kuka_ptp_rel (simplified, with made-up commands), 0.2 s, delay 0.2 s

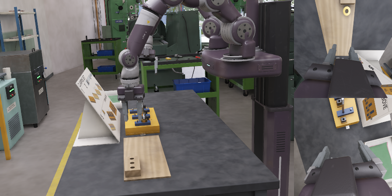R joints 37 27 40 77 31 55 -149, 411 -337 203, 7 48 -87, 100 -3 6, 94. L joints 11 39 30 80 1 31 70, 483 267 133, 0 -1 -100, 99 -15 0, 42. Torso joints 823. Base. Camera 445 1486 506, -2 -97 -24, -100 3 -6

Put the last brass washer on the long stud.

L: PTP_REL {A1 3.30, A2 3.24, A3 -1.04, A4 -3.17, A5 -0.22, A6 0.91, A7 -0.80}
